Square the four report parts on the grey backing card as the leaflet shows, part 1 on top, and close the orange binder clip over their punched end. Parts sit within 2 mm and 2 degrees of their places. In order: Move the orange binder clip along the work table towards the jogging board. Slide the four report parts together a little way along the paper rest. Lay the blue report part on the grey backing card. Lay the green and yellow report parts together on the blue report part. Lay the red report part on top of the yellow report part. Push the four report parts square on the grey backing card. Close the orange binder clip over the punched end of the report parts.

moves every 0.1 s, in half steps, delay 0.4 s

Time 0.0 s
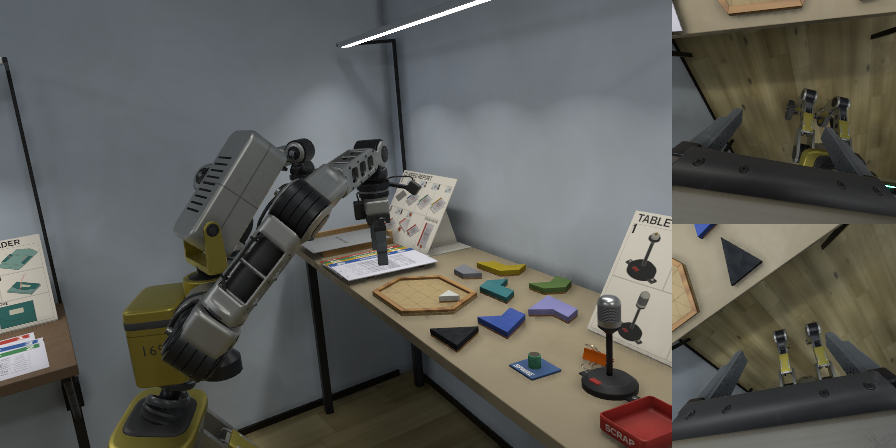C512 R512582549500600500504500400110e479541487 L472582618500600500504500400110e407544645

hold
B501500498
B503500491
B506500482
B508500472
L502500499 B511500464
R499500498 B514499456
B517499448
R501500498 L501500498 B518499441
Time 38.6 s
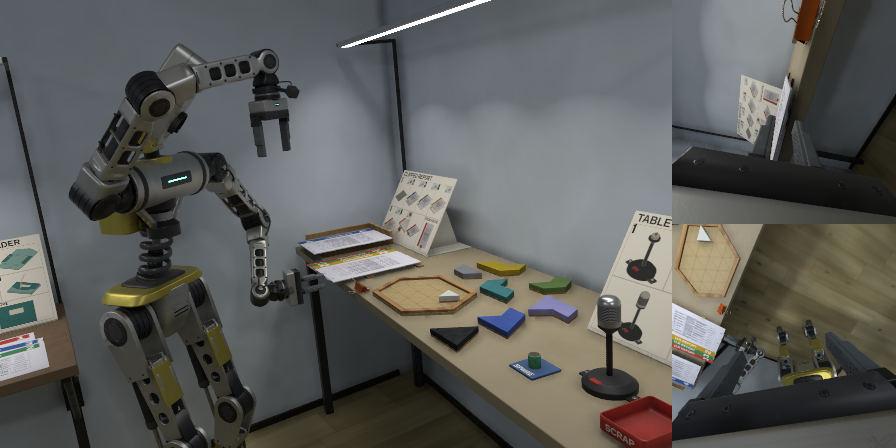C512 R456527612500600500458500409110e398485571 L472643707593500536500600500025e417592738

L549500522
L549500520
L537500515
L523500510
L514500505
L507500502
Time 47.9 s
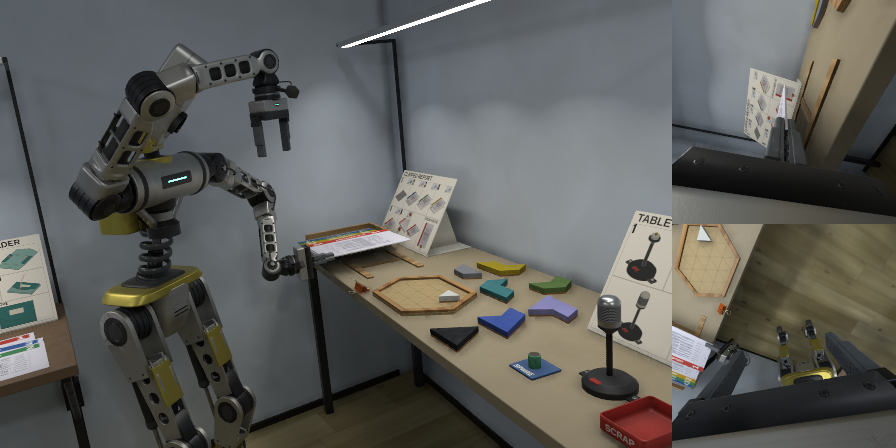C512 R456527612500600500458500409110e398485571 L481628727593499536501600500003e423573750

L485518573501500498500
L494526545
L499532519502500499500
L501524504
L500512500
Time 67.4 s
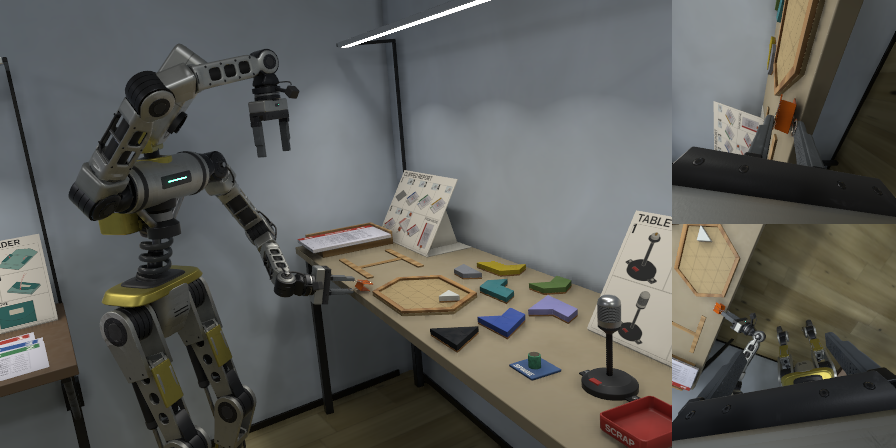C512 R456527612500600500458500409110e398485571 L496640679592521533480598493029e422600723

L414484513508498477500
L422488540507500481500
L440494568505500488500
L456498591
L463500599
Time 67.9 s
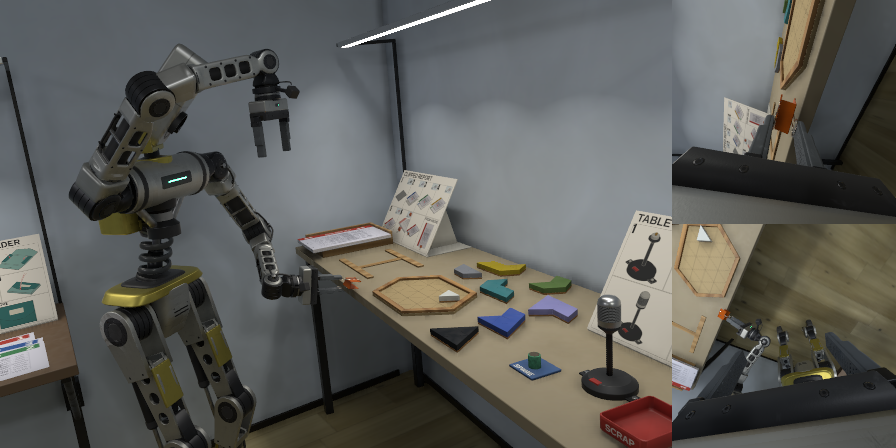C512 R456527612500600500458500409110e398485571 L484637679593514534487599496029e419600725

L466498603e495444564
L464500603e497442557
L464500603e495444551
L464500603e496444545
L466500603
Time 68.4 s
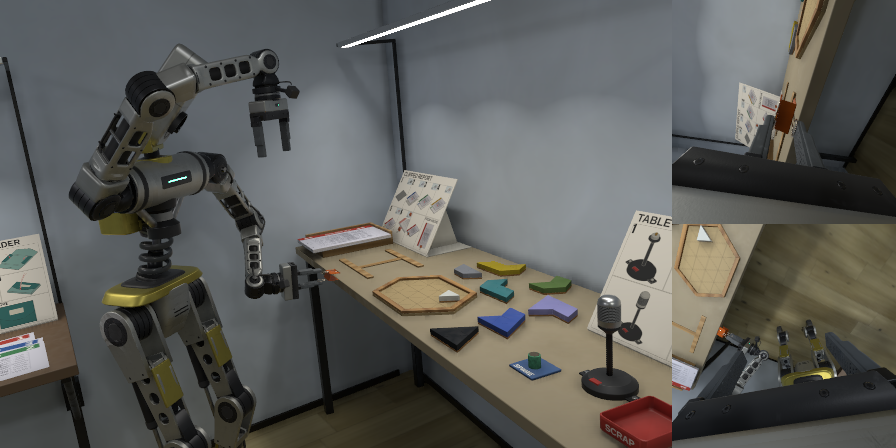C512 R456527612500600500458500409110e398485571 L470636700594506534494600498029e411593738

L466500603
L465500601
L464500603
L464500603
L464500603
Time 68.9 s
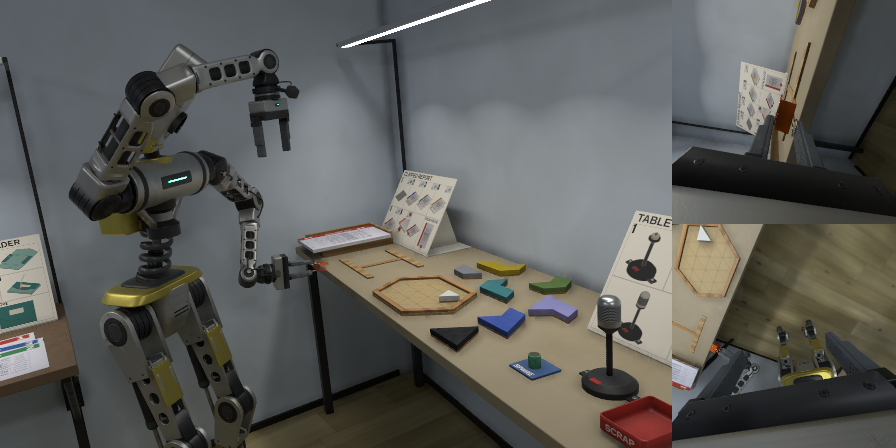C512 R456527612500600500458500409110e398485571 L460636728594506534495600498029e411577752

L463500601
L463500601
L466500603
L466500603
L463500601
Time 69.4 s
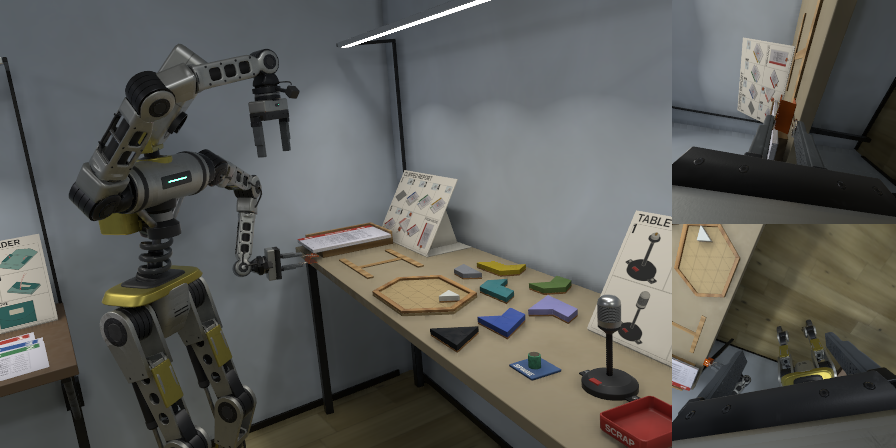C512 R456527612500600500458500409110e398485571 L450636756594506534495600498029e410565758

L463500601
L463502601
L466502594
L477500560
hold
